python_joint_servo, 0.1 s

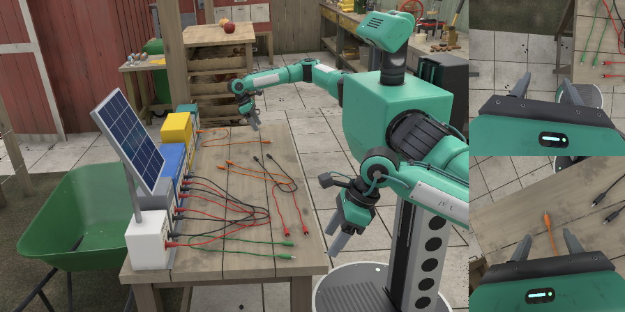R joints 83 87 -86 100 102 -108 -145, 399 -557 932, -39 13 -91, 34 94 -1, 66. L joints 128 105 -107 135 90 -87 17, 397 448 1034, 41 -10 -91, -25 -97 0, 66. Torso joints 586. Base. Camera 661 1137 1610, -8 -90 -44, -99 12 -8
right.servo_j([1.446, 1.511, -1.499, 1.739, 1.783, -1.882, -2.536])
right.gripper.move(0.066)
left.servo_j([2.243, 1.826, -1.873, 2.354, 1.571, -1.514, 0.304])
left.gripper.move(0.066)
torso.move(0.586)
base.move(0.000, 0.000, 0.000)

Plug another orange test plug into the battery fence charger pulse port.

right.servo_j([1.425, 1.539, -1.507, 1.798, 1.766, -1.861, -2.569])
